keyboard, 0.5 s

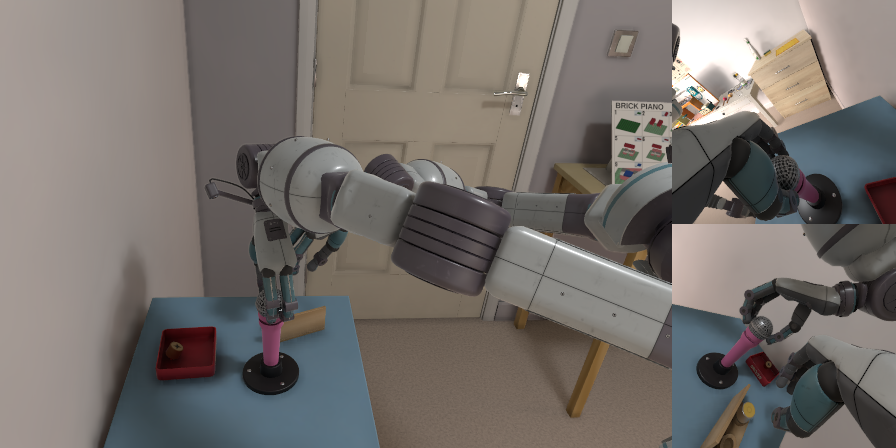R -29 614 929, -38 92 3, -80 -31 -51, 31, tips 21 33 153, 33 84 154, 9 84 154. L -82 601 776, 0 100 0, -39 0 92, 49, tips 22 -23 153, 30 -93 155, 6 -93 154. Camera 781, 3 48 87, 100 -6 0

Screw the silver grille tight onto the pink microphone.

L> w2 e55 x16 thumb 0 -5 -1 index 0 4 -1 middle 0 5 0
